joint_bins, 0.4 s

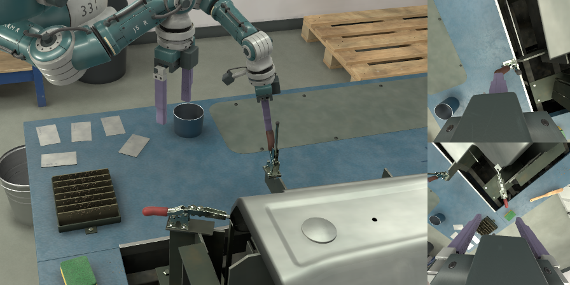R joints 86 16 -62 75 78 -115 56, 392 -89 1241, 0 0 -100, 0 -100 0, 80. L joints 61 36 -79 59 63 -66 57, 450 284 993, 19 10 -98, 50 -87 0, 0. Torso joints 763. Camera 904 -950 1909, -35 72 -60, 88 47 5

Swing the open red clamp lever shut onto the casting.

128 128 128 128 128 128 128 255 99 146 135 131 131 172 117 0 128
